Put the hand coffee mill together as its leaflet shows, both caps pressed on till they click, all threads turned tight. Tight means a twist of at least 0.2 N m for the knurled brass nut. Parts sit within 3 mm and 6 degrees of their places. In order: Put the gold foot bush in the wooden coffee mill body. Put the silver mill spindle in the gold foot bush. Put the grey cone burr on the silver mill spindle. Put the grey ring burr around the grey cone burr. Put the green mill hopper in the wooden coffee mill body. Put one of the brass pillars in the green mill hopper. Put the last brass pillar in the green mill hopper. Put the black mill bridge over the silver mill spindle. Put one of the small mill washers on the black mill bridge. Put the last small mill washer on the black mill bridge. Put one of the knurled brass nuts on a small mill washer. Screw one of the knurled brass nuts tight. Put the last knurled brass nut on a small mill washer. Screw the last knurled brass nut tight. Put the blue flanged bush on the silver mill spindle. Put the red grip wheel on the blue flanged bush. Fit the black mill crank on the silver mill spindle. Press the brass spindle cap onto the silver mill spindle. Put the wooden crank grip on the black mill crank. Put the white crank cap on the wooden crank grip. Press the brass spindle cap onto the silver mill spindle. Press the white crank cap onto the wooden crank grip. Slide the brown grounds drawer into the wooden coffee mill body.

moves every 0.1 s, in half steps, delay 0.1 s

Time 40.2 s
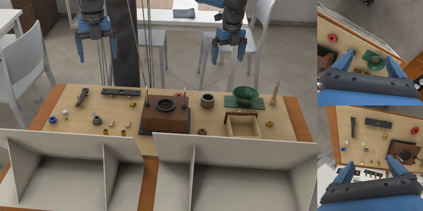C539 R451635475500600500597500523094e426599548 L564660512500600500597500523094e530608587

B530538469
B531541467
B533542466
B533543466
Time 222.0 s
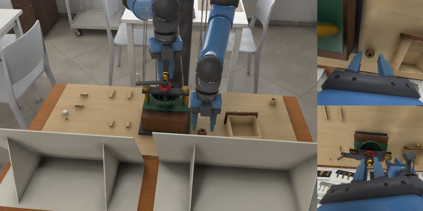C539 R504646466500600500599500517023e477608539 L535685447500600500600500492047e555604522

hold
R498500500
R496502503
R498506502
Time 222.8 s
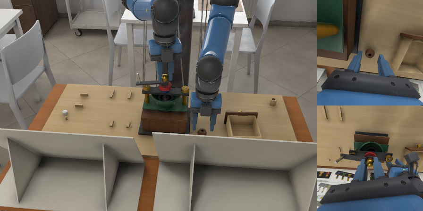C539 R504648466500600500599500517023e477608539 L535685447500600500600500492047e555604522

R504510499
R500510500
R498512502
R498518502
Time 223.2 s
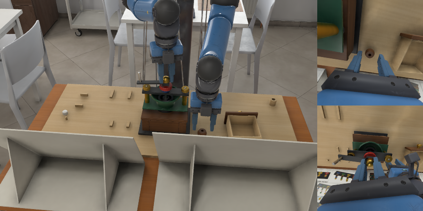C539 R504650466501600499599500517023e477608540 L535685448500600500600500492047e555604522

R498518502
hold
hold
L499518494502502500500
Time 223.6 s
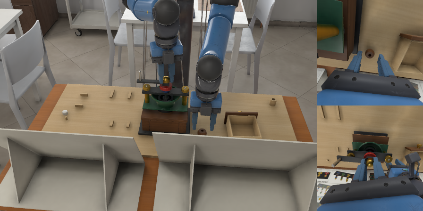C539 R504650466500600499599500517023e477608540 L535685448500600499600500492047e555604522

L499534492
L499534494
R498518502502500502514 L500528498500500500460
L500516498500500500460
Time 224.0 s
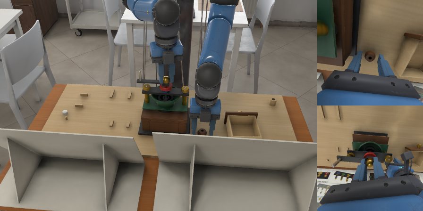C539 R504650466500600499599500517023e477608540 L535691447500600500600500491047e554600518

L500504498500500500460
L500500498500500500460
L500502500500500500469
hold
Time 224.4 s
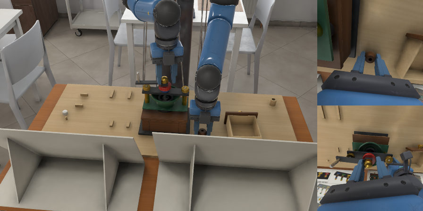C539 R505651466499600499599501517037e477608540 L535692447500600500600500491031e554600516

R498506500 L500496498
R498488500 L498476498
R494466499500500498500 L495450497
R478454492498504498500 L484424499500500498500
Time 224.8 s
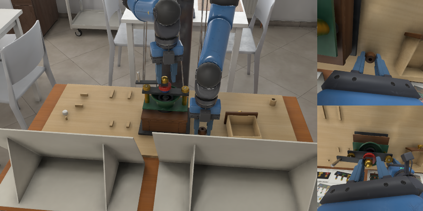C539 R504649466500600500599500517037e477608540 L535689446500600500600500491030e554601518

R457458485496508501500 L469404499
R428474482496510501500 L456400502502500498500
R401492481496514501500 L444404506502500498500
R388512485494516503500 L433410512501500496500
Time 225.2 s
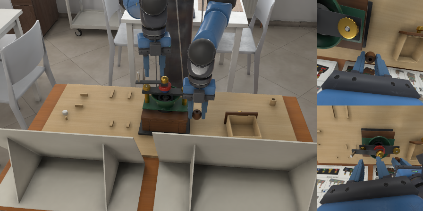C539 R492641463500600497599501510037e474608538 L528668447501600500600499491030e553603522

R387524492492516503500 L426414517
R389534501492516501500 L421420526500500498500
R392538509492516501500 L419426535500500498500
R395542514492518503500 L418432541
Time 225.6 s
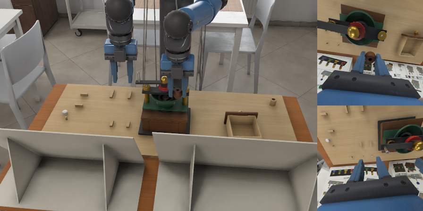C539 R467648461498600492600502498037e465611542 L511650451503600499600497491030e545602523

R397546516492518501500 L417438545502500498500
R400552520494516501500 L415448549
R401556524494516501500 L416456551
R403558527492516501500 L427474549500500500500
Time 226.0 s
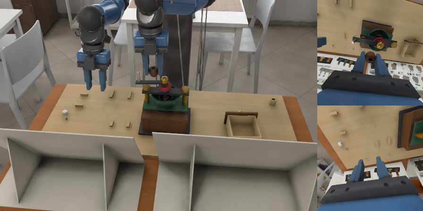C539 R444658465496599488599502485037e458614550 L492637461505600499599495491030e536599524

R406560531492516501500 L444492542
R410562532494516501500 L468508526500500500500
R414566533494514501500 L488518510
R424570532494512501500 L498516502
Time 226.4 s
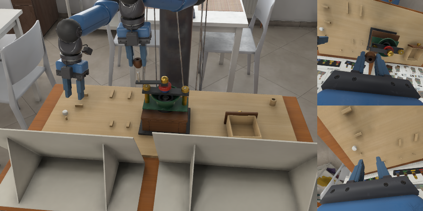C539 R421674473494598483596500472037e452617558 L482637469505600499599495491030e530598528

R436570530496510501500
R459558519496508501500
R481542509
R495522505
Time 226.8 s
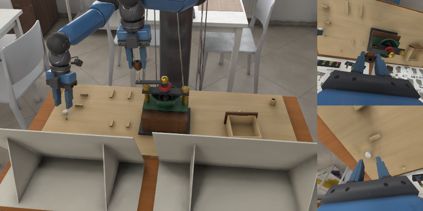C539 R411687477494598480594499466037e450617560 L482638469505600500599495491030e530599528

hold
hold
hold
hold
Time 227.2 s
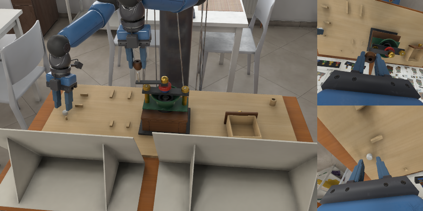C539 R411688477493598480594500466037e450617560 L482638469505600499599495491030e530599528

hold
L499500496500500498500
L499502494
L497506496
L500508500
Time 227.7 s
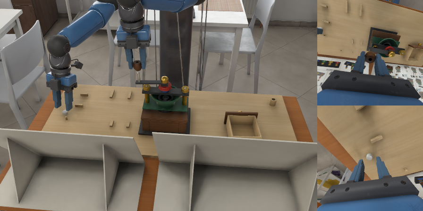C539 R411688477493598480594500466037e450617560 L482638468506600499599494491030e529598527

L500510500
L500510500
L502510502
L502508502
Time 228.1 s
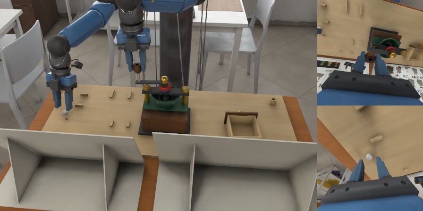C539 R411688477493598480594500466037e450617560 L482640468506600499599494491030e529598528

L500504500
hold
hold
R500514502 L502514500
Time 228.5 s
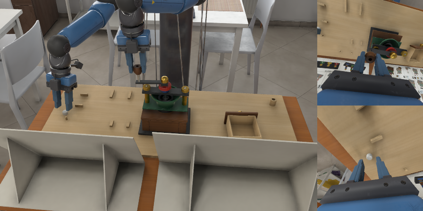C539 R411688477493598480594500466037e450617560 L482642468506600499599494491030e530598528

R499528504500502500500 L502528502
R498528502 L502532502
R500522502500500502464 L502528500500500500514
R502512502 L502516500
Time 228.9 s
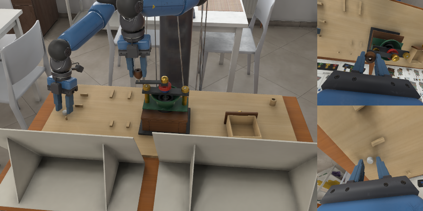C539 R411692478493598480594500465037e450617559 L482646468506600499599494491030e530599528

R502504502500500500500
hold
R498498500
hold
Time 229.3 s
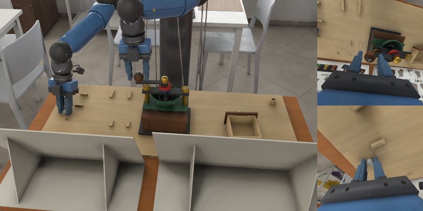C539 R411694478493598481594500466019e450617559 L482649468506600500599494491044e531599529

R500496500 L500496502
R502476500 L500476500500502500500
R510450500 L504454499500504502500
R532428498 L519448495498508502500
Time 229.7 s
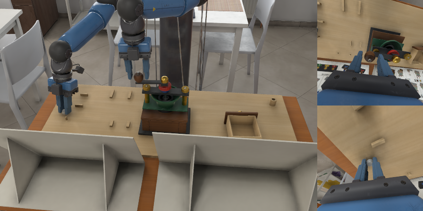C539 R411690478493598480594500466018e451617560 L482645468506600499599494490044e531599528

R556416494500500498500 L541458493498514500500
R576416493 L573480487498524500500
R586422491502500498500 L600502480498532502500
R591428488 L612522480498536502500
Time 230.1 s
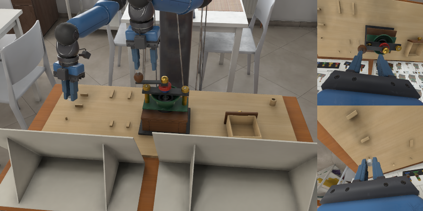C539 R422674477493598480594500465018e454618563 L491638466505600497598495479044e535602529

R595430487499500496500 L615532482498540500480
R597434487 L613540486500544500500
R597436487501500496500 L610544491500548500500
R597438487501500496500 L608546493500552498500
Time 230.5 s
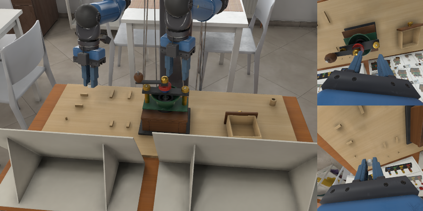C539 R443659474494598480594498465018e458619564 L517644462502600496587496450044e549609533

R599438487 L609548495500556498500
R601440486501500496500 L609550497502558498500
R601442484 L610554501502560498500
R593452484499500496500 L606556504502562498500
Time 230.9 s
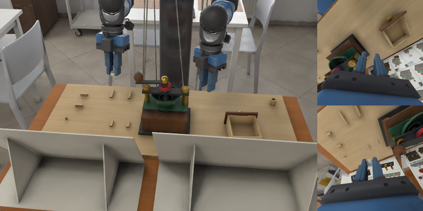C539 R464645472496598480594496465018e463617558 L541655461500600496559496419024e560614539

R576466484 L603558506504562497500
R549490489 L595564512504558497500
R524512496 L583564512504552499500
R508514499 L552556509504538499500
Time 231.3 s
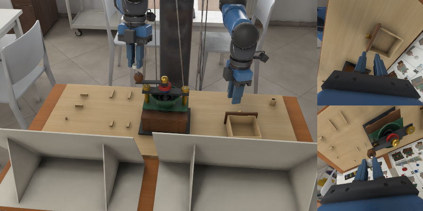C539 R481638469497598480593495465018e468615551 L564669463500600498517499401024e567616543

L523544504502524498500
L506524501
hold
L500500500
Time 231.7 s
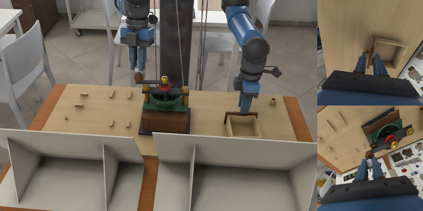C539 R482640468498598480594495465018e468615552 L571678464500600500496500400024e569616544

hold
R500500502
R503502504500500498500
R503504504501500496500
R500506502
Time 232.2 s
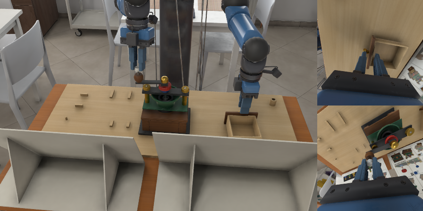C539 R482640469499598480593494465018e468615552 L571679464500600500497500400024e569616544

R500510502
R500510502
R502510500
R502508500
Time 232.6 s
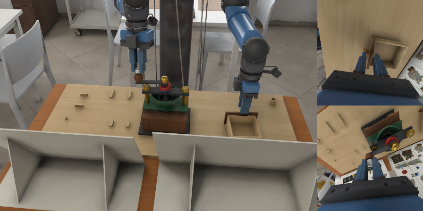C539 R482642469500598481593493465018e467615553 L571679464500600500497500400024e569616544

hold
hold
hold
hold
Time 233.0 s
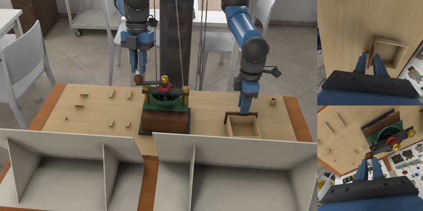C539 R482643469500598480593493465018e467616553 L571678464500600500497500400024e569616544

hold
R498498502500500500514
hold
hold
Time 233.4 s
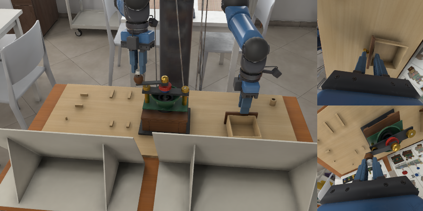C539 R482643469500598481593493465021e467616553 L571679464500600500497500400024e569616544

hold
R502494500
R502476500500498500500
R514462500498492502500
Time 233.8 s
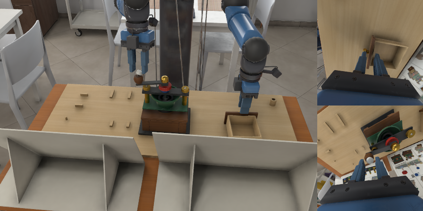C539 R482642469500598481593493465032e467616553 L571679464500600500497500400024e569616544

R542466499499484504500
R570482496499476506500
R586502491499472508500
R583520487499474508500
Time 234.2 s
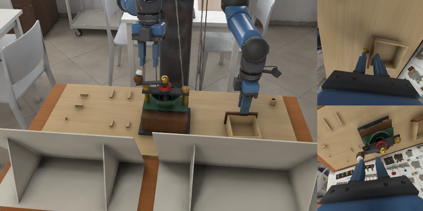C539 R493637468499598479598497479032e471614550 L571678464500600500497500400024e569616544

R555530488501482504500
R525528494500490502500
R506516499
hold
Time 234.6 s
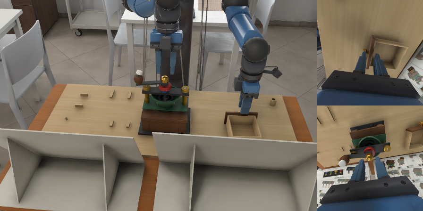C539 R504642466497598480600501490032e476612547 L572679464500600500497500400024e569616544

hold
R500500500500500498468
hold
hold
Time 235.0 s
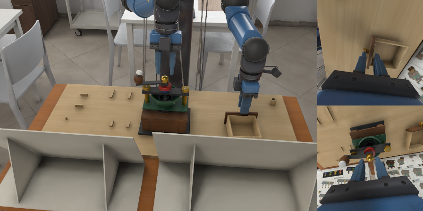C539 R504643466498598479600500490032e476613548 L571678464500600500497500400024e569616544

hold
hold
hold
hold
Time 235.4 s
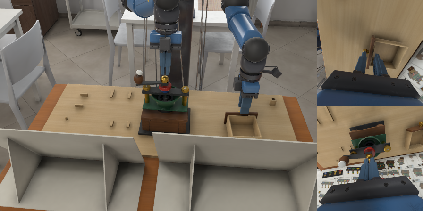C539 R504643466498598479600500490000e476613548 L571679464500600500497500400024e569616544

hold
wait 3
R500504500500500502500
R502510500
R502510500
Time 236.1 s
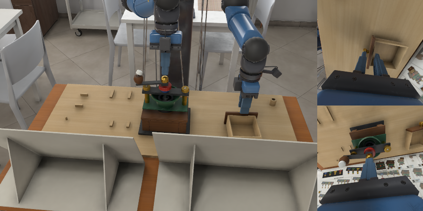C539 R504643466498598480600500490000e476613548 L571679464500600500497500400024e569616544

R500510502
R500510502
R500512500
R500514500
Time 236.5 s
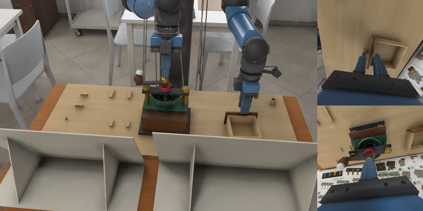C539 R504645466498598480600500490000e476613548 L571679464500600500497500400024e569616544

R500518502500500500500
R500520500
R498522500
R499502496500500500500
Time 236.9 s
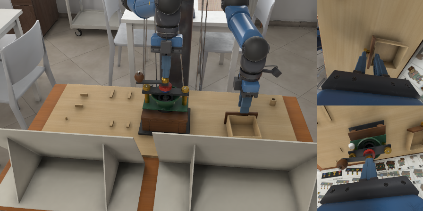C539 R504646466498598478600500490000e476613549 L571678464500600500497500400024e569616544

R498502498502500500500
hold
hold
hold
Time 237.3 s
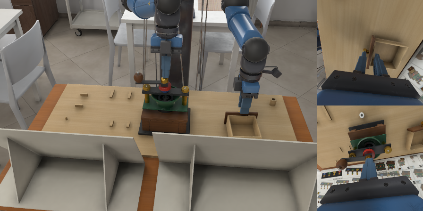C539 R504646466498598479600500490000e475613549 L571679464500600500497500400024e569616544

hold
hold
R498494500502500502510
R498486502502500500507
